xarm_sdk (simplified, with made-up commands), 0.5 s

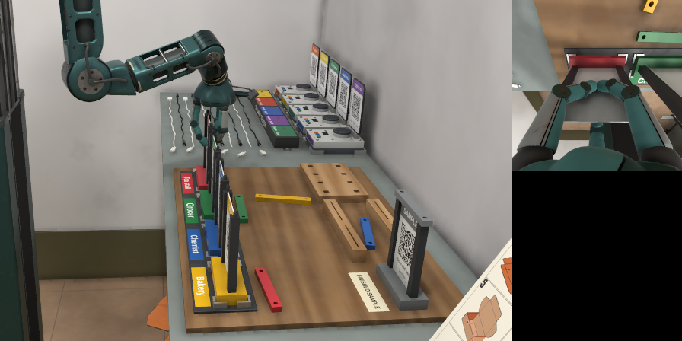R 353 132 128, -6 1 -100, -51 -86 2, 3, tips 0 -8 152, 7 4 152, -10 6 153. Base. Camera 202 -1348 633, 16 92 -36, 99 -16 5
arm.set_servo_cartesian([353.4, 131.7, 127.5, 178.6, 3.2, -30.9])
arm.set_gripper_position(15)
arm.move_thumb(0.0, -8.4, 151.9)
arm.move_index(7.3, 4.2, 151.9)
arm.move_middle(-10.5, 6.0, 153.2)
base.move(0.0, 0.0, 0.0)

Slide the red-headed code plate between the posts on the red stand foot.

arm.set_servo_cartesian([353.4, 131.8, 158.5, 178.5, 3.2, -30.9])
arm.set_gripper_position(143)
arm.move_thumb(0.0, -19.8, 152.3)
arm.move_index(18.2, 10.7, 152.1)
arm.move_middle(-18.5, 10.2, 152.2)
